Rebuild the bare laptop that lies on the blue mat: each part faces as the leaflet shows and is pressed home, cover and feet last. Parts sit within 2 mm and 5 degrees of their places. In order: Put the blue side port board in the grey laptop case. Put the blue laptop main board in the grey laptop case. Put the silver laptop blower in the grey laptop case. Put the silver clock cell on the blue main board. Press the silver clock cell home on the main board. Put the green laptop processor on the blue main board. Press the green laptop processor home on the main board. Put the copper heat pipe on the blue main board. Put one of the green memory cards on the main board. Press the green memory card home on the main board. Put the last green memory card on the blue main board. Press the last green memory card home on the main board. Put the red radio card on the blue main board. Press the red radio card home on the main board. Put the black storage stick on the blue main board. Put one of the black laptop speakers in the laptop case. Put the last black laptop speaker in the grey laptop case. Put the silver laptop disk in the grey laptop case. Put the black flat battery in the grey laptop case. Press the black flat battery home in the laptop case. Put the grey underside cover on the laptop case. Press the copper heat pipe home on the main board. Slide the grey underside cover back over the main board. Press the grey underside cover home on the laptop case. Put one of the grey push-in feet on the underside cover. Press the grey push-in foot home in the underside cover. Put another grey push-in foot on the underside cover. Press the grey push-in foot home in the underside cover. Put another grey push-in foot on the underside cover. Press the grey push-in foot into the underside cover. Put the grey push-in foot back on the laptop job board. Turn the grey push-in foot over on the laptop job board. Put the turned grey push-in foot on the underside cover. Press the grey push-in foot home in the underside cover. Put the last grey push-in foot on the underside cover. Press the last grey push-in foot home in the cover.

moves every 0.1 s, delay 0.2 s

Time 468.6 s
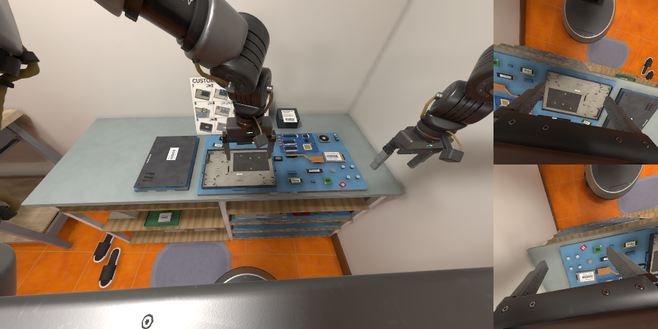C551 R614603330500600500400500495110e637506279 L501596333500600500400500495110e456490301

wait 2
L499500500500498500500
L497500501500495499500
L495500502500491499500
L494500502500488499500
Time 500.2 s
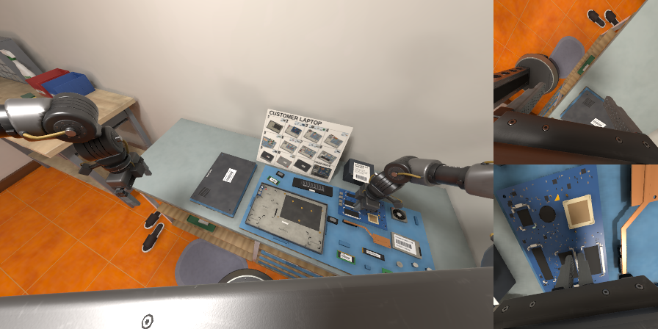C551 R627684330500600500462500407010e641570290 L408627324500600500495500600110e360538292

R499500500500500500503
R499500500500500500503
R499500500500500500490
hold
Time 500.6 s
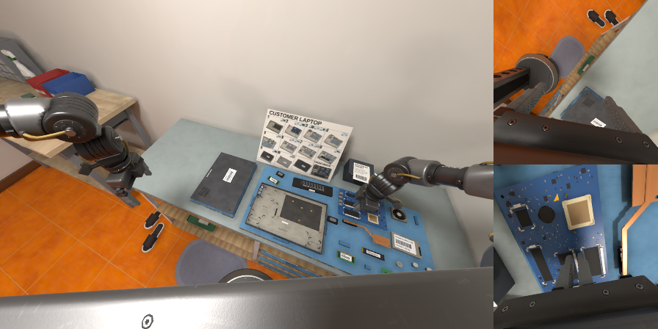C551 R627685330500600500462500407010e641570290 L408627324500600500495500600110e360538292

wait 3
R499500500
hold
hold
R499495500
R499488500
R498479500500497500500
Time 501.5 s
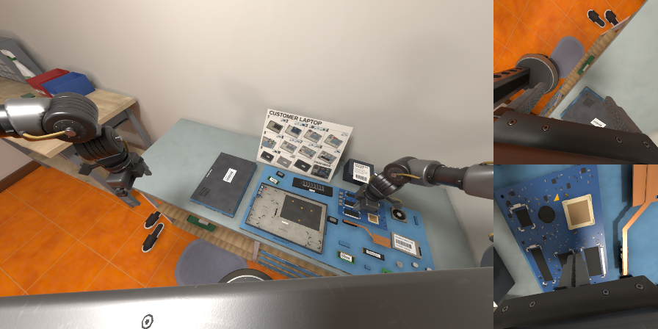C551 R627685330500600500462500407003e641570290 L408627324500600500495500600110e360538292

R496474500500492500500
R493477499500485499500
R490484499499478499500
R487492499499469500500
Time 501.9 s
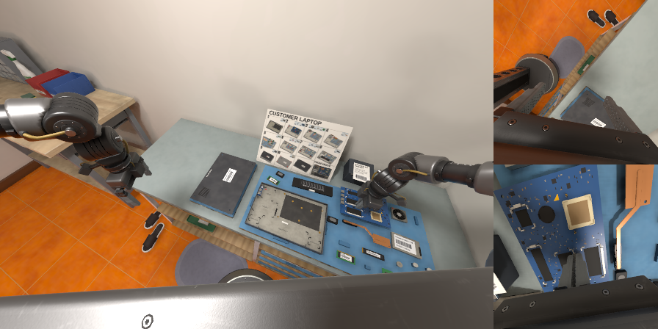C551 R626678330499600501466500406003e642566288 L408627324500600500495500600110e359538292

R484497500500463500500
R481500499500459500500e495496509
R478500499500458500500
R475499499500458500500
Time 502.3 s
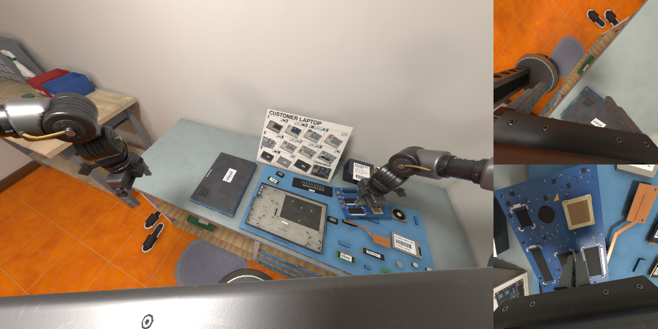C551 R622674330500600500506500400003e643564289 L408627324500600500495500600110e360538292

R472499498501458500500
R470500498501458500500
R468500498500457500500
R467500498500457499500e490506512
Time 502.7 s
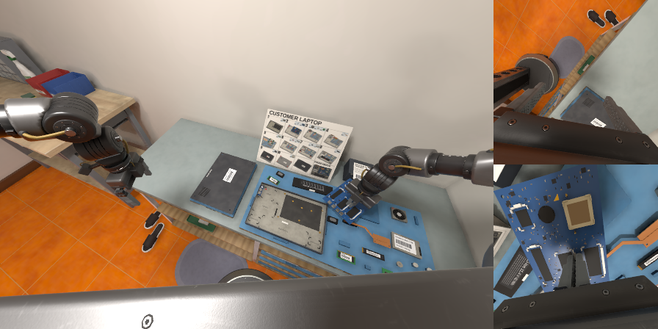C551 R613673330500600500560500420003e640563294 L408627324500600500495500600110e360538292

R468499499500458500500e489504513
R468499498500458500500
R468499499500458500500
R468500498500458500500
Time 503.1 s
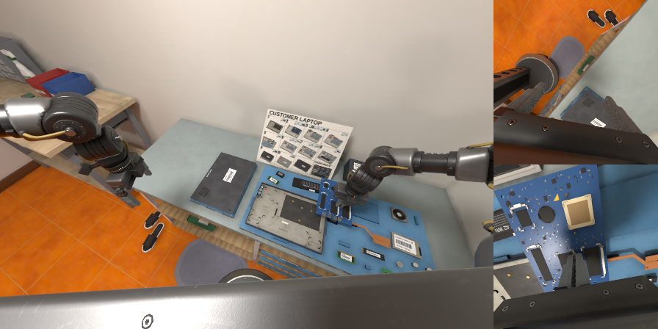C551 R600674329500600500595500468003e635564300 L408627324500600500495500600110e360538292

R468500498500457500500
R469499498500457500500
R470499499500457500500e486505512
R473499499500458501500
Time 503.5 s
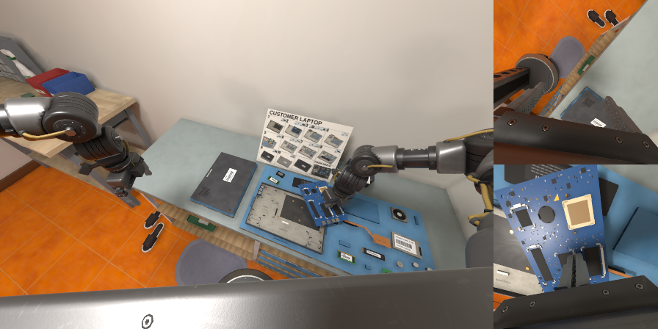C551 R588673328500600500596500527003e628564307 L409627324500600500495500600110e360538292

R476500498500460501500
R480501499501466500500
R483502499501472500500
R486503499500481500500
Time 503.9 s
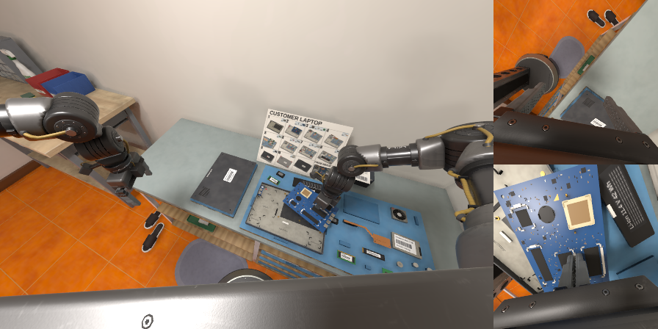C551 R578674328500600500565500576003e622566313 L409627324500600500495500600110e361538292

R489505499500488500500
R492506500500494500500
R495507500
R497508500
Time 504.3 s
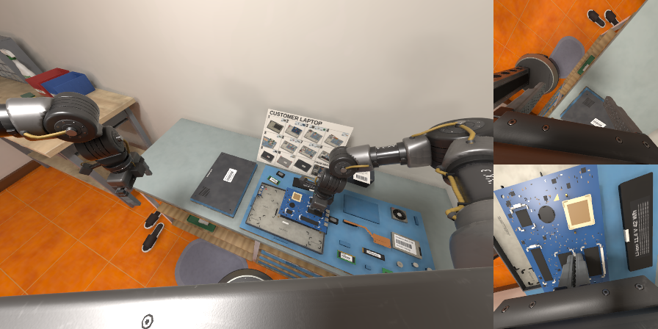C551 R572675328500600500540500592003e618567316 L409627324500600500495500600110e361538293

R498508500
R499506500
R499504500
hold
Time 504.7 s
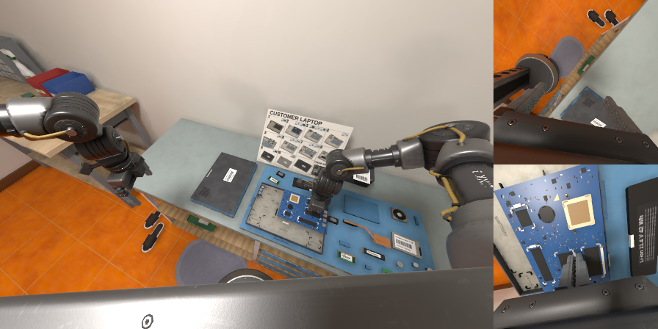C551 R571678328500600500538500593003e616569317 L409627324500600500495500600110e361538293

R499501499
hold
R499500500
hold
hold
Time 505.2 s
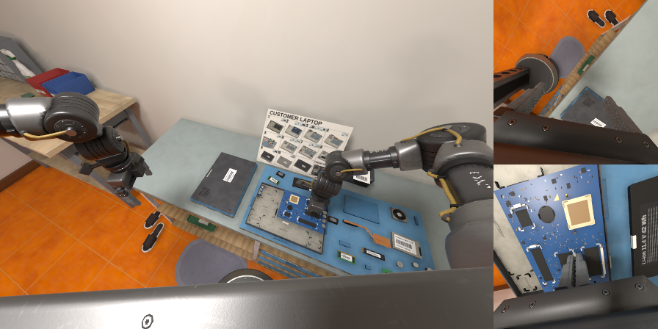C551 R571680328500600500538500592003e616570317 L409627324500600500495500600110e361538293

hold
R499505499
R499510499
R499512500
R499510501
R499509500
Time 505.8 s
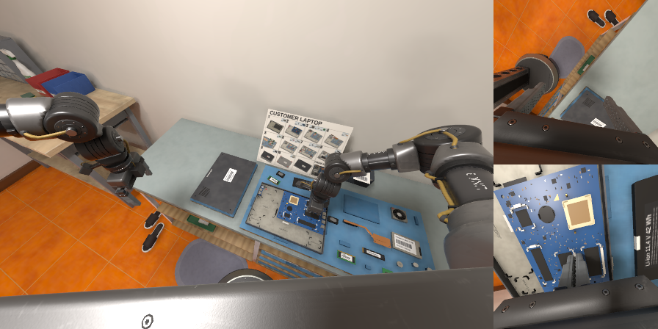C551 R571682327500600500538500592003e615572317 L409627324500600500495500600110e361538293

R499510500
R499510500
hold
hold
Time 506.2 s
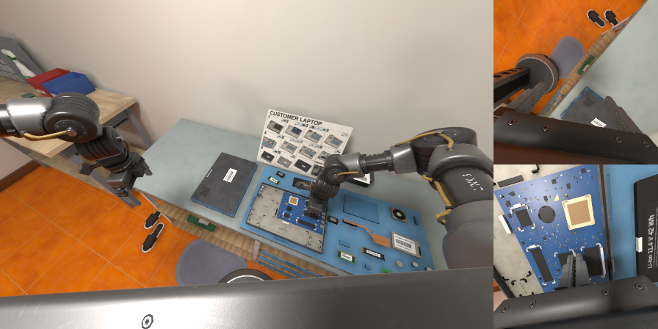C551 R572684329500600501538499592003e615573318 L409627325500600500495500600110e362538294

hold
hold
R499507499e498502501
R499504500
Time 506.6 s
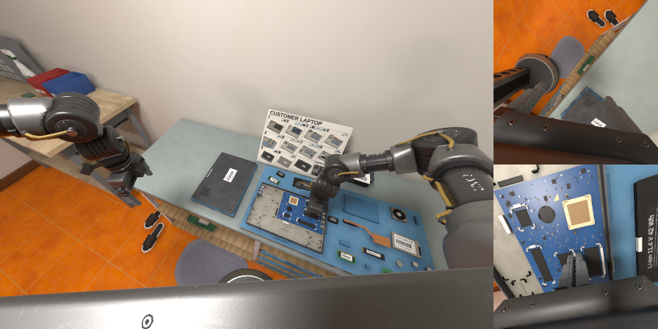C551 R572684329500600501538499592003e616573317 L409627325500600500495500600110e362538294

R499501500
R499499500
R499498500
hold
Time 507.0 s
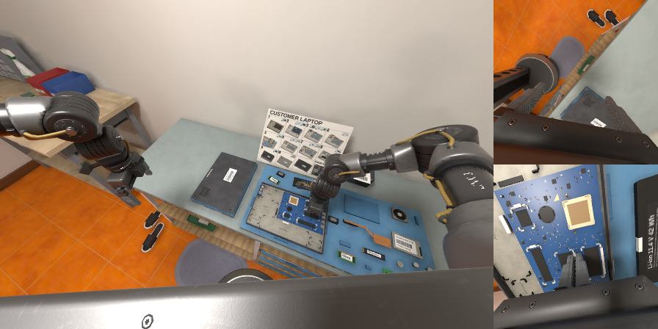C551 R571683328500600500538500592003e615572317 L409627324500600500495500600110e361538293

hold
R499498500500500500510
R499498500500500500506
hold
hold
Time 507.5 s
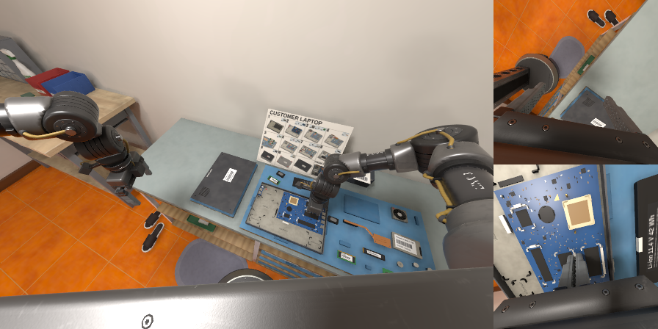C551 R571683328500600500538500592003e614572317 L409627324500600500495500600110e361538292

hold
hold
hold
hold
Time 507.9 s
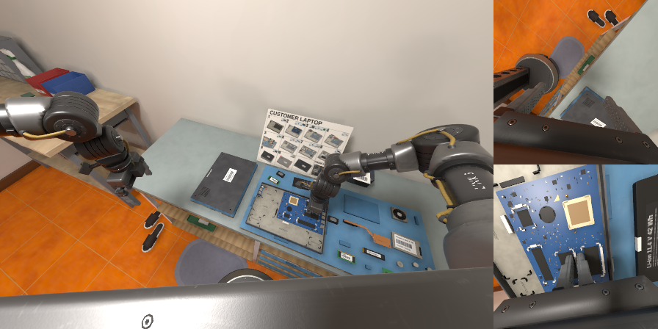C551 R571683328500600500538500592009e615572317 L409627324500600500495500600110e361538293

R500495499
R500489499500501500500
R502481500500505500500
R506477500500511499506
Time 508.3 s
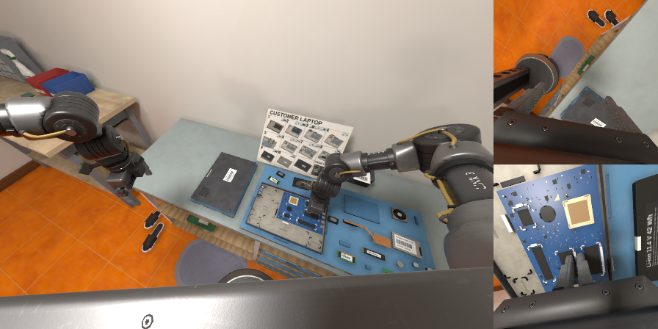C551 R571682328500600500538500592009e615571317 L409627324500600500495500600110e361538293

R512481500500518500500
R517489499500526500515
R523496499500534500500
R528499499499538500510
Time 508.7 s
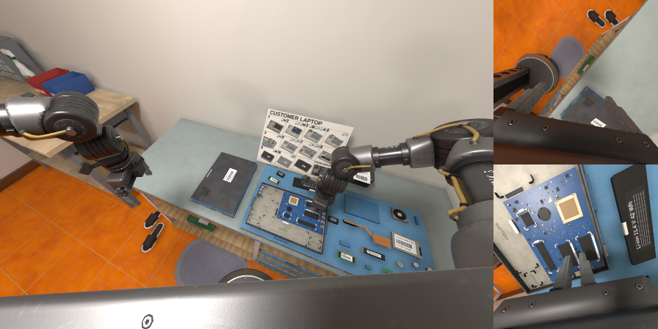C551 R575674327500600500555500584021e619566315 L409627324500600500495500600110e361538293

R534500499500540500500e525499477
R539500498500541500510e527496474
R545500498500542500500
R549500498500542500510
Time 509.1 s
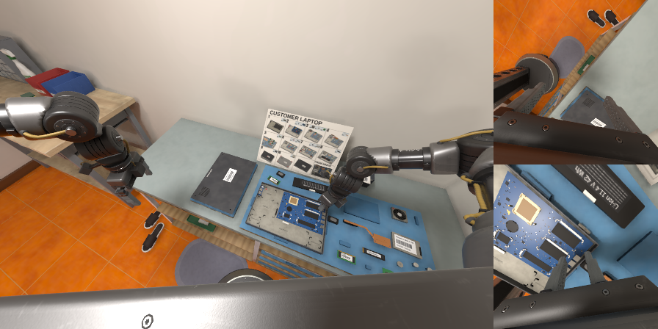C551 R587673327500600500589500545041e628566307 L409627324500600500495500600110e361538293

R552500497500542500500
R554500497500542500509
R555500497500542499500
R554500498500541499505
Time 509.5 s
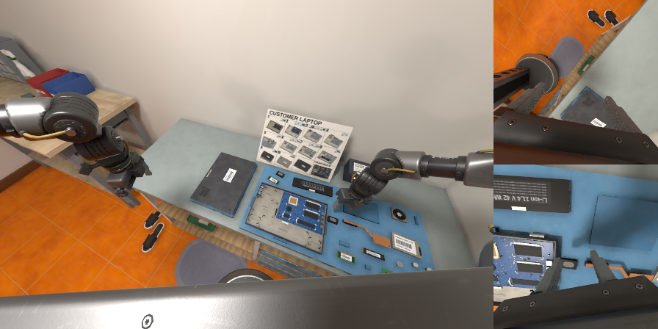C551 R607674326499600500599501487061e639565295 L409627324500600500495500600110e360538292

R554500498499542500500
R555500498500542500500e512497478
R554500498500542500500e509498482
R554500498500541499500e506500487
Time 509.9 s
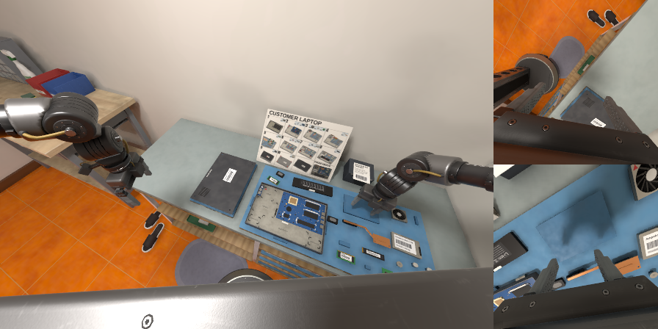C551 R629674325499600500576500435068e646564284 L408627324500600500495500600110e360538292

R552500498500541499500
R550500497500541499500
R544500498500541500500
R540500498500540500500
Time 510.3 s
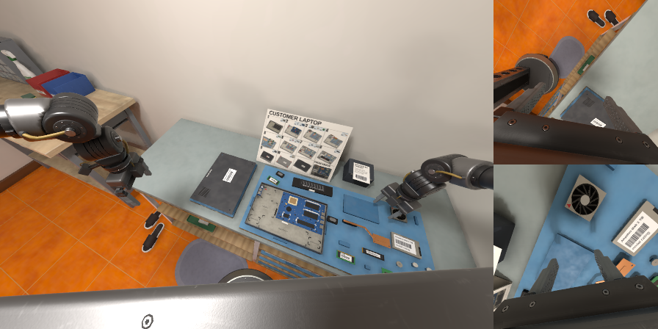C551 R651674324500600500527500404068e648564278 L408627324500600500495500600110e359538292

R534501499500534499500
R528503498500527499500
R521506499500519500500
R517508499500512500500
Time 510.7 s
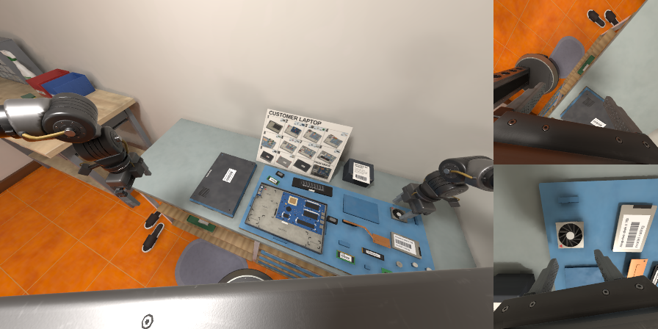C551 R666674324500600500477500403068e648566277 L408627324500600500495500600110e359538292

R510510499500505499500
R506511499
R502510499
R500508499500500500500
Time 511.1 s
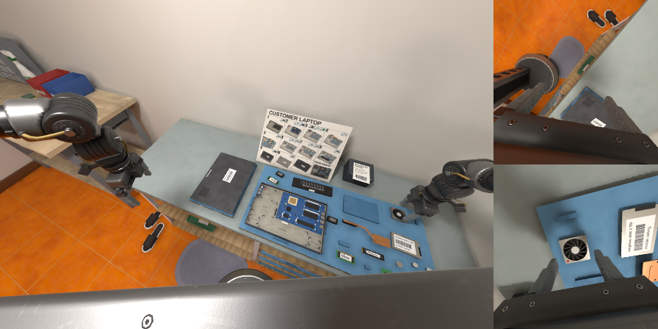C551 R673678323500600500462500407068e646569279 L408627324500600500495500600110e359538292

R498505499
R498503500
hold
hold
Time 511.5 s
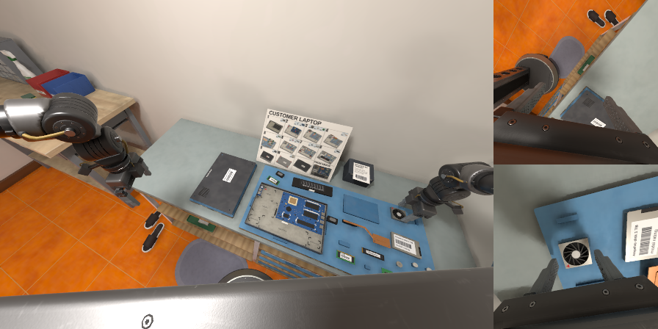C551 R674681323500600500462500407068e645572281 L408627324500600500495500600110e359538292

hold
hold
hold
R496499499
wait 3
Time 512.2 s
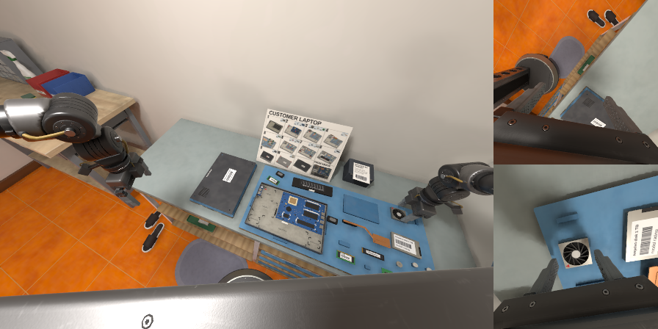C551 R673681323500600500462500407068e645572281 L408627324500600500495500600110e359538292

R498506498
R498513498500500500496
R498516498
R498513499
R498507499
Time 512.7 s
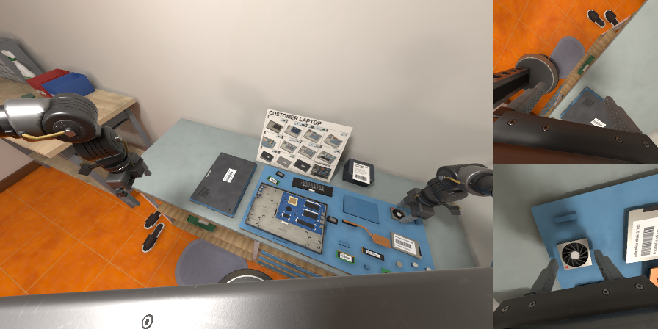C551 R673683323500600500462500407068e644574282 L408627324500600500495500600110e359538292

R498502499
hold
R498500499500501500494
hold
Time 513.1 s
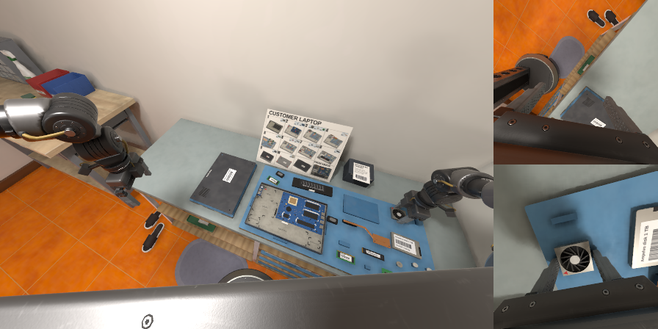C551 R673687323500600500462500407064e643576283 L408627324500600500495500600110e359538292

R498500499
hold
R498500499500500500490
hold
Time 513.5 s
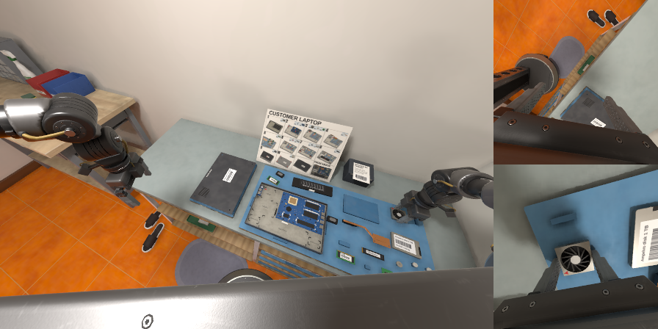C551 R673687323500600500461500408058e643577283 L408627324500600500495500600110e359538292

hold
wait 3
R498494499
R498488499
R496477500
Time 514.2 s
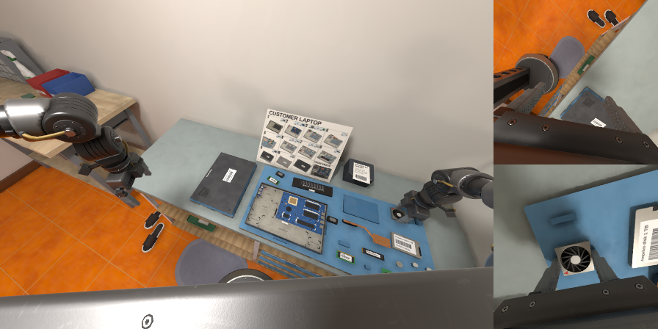C551 R673687323500600500461500408057e643577283 L408627324500600500495500600110e359538292

R492471501
R487472501
R480479502e505486496
R473488504
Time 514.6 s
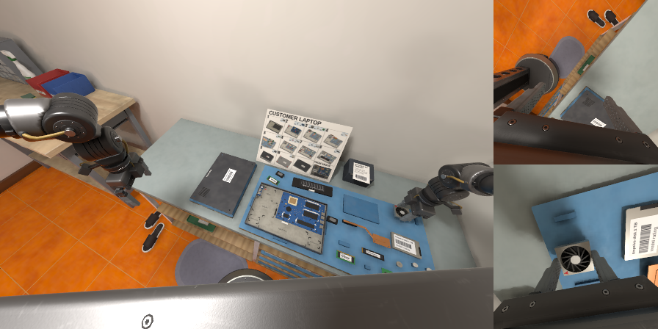C551 R672679323500600500461500408057e646571279 L408627324500600500495500600110e359538292

R467495506
R460500507
R454501508
R447501508
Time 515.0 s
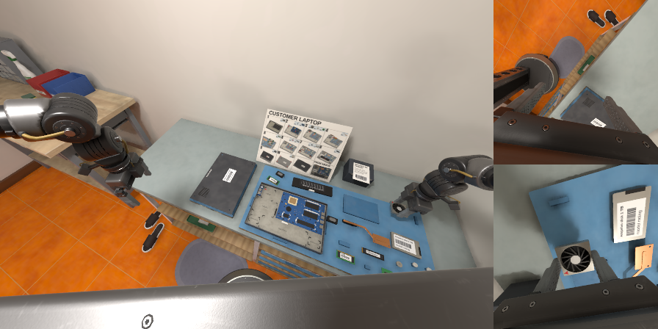C551 R663673325500600500461500408057e648566277 L408627324500600500495500600110e359538292

R441500510500499500500
R437500511e490503520
R434499512
R433499512
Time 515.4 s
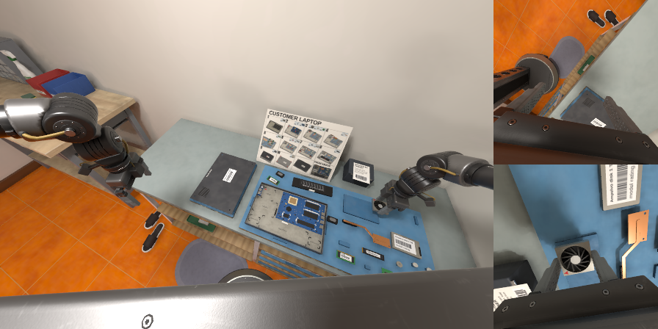C551 R643674328500600500462500408057e647567280 L408627324500600500495500600110e359538292

R432500512
R433500511
R433500512
R432500512e470509535
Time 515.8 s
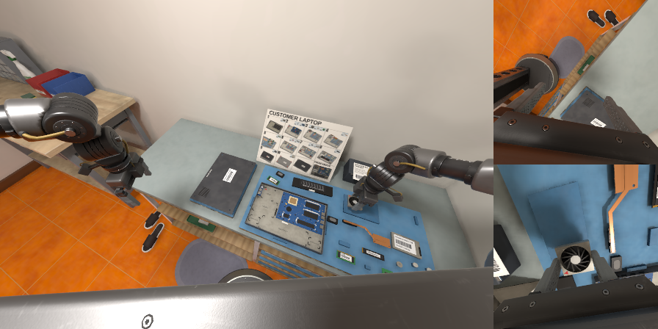C551 R617674333500600500462500408057e641569290 L408627324500600500495500600110e360538292

R433500511
R434500512
R432500512
R433500512
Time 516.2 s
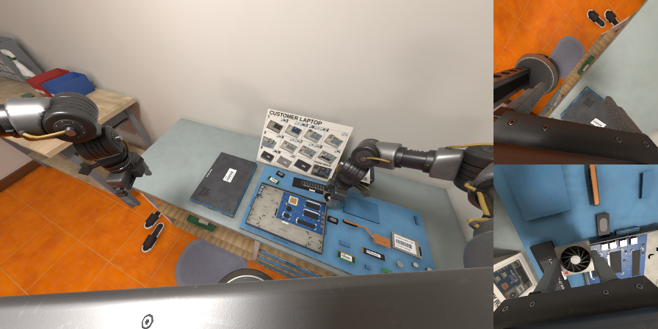C551 R591673338500600500462500408057e629572304 L408627324500600500495500600110e360538292

R433500511e451507531
R436500511
R438499511
R446500510
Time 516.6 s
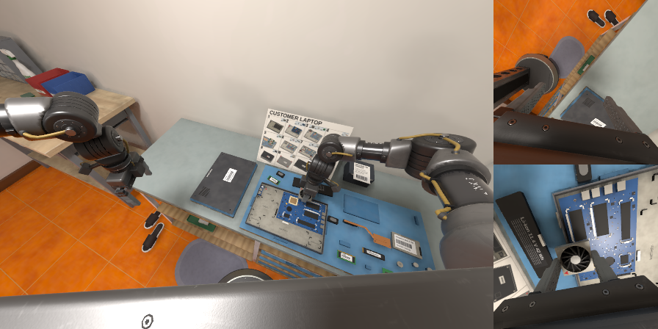C551 R564673343500600500462500408057e611577318 L409627324500600500495500600110e361538292

R451500509
R458501507
R465502506
R472504505
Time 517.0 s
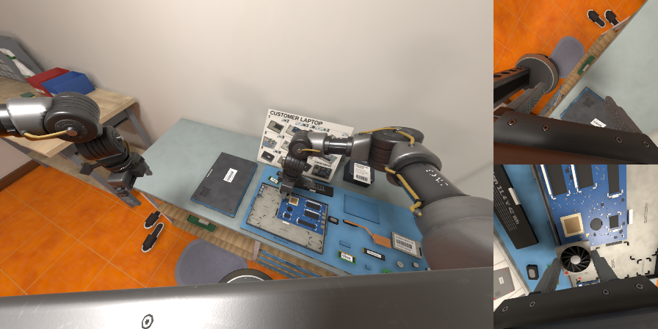C551 R542673347500600500462500408057e593579326 L410627324500600500495500600110e362538293

R478506504
R485508503
R490509502
R495509501
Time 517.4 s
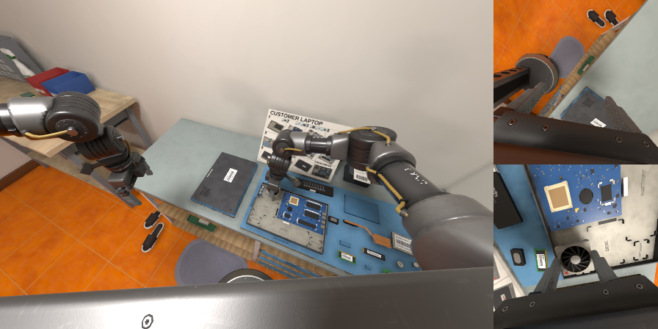C551 R531675349500600500462500408057e581581328 L410627324500600500495500600110e363538293

R498509500
R499507500
R499505500
hold
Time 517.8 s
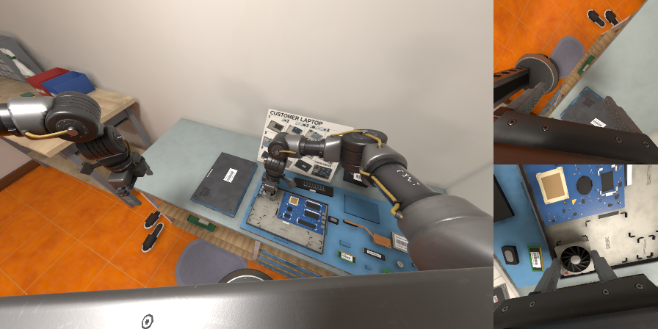C551 R528679349500600500462500407057e578584328 L410627324500600500495500600110e363538293

R499501500
hold
hold
hold
hold
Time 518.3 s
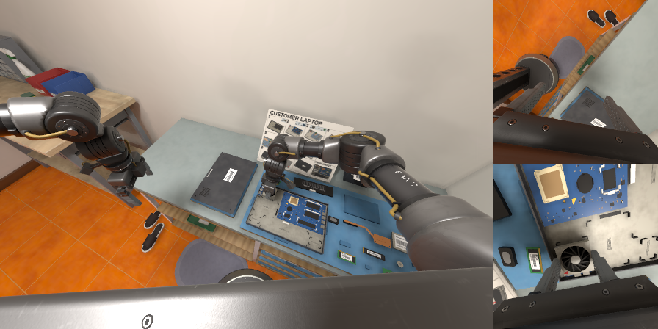C551 R528680350500600500462500407057e578585328 L410627324500600500495500600110e362538293

hold
hold
hold
R500501501
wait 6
R499504500
R499509500
